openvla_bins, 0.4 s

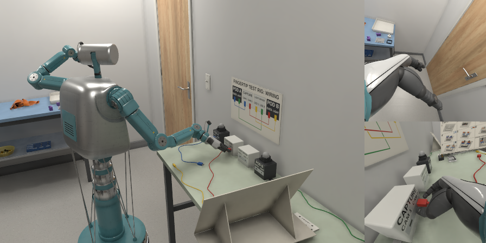R 271 163 1844, 81 42 40, 26 36 -90, 18, tips 15 25 124, 15 72 125, 7 44 67. L -611 -399 2201, 87 41 29, 33 -1 -95, 96, tips 15 12 123, 21 -106 124, 4 -106 125. Base. Camera 849, -4 -94 -35

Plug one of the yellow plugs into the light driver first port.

121 121 123 128 128 128 45 128 129 128 128 125 128 127 128 133 128 128 128 128 128 128 255 128 128 128 128 128 128 128 128 128 128 128 128
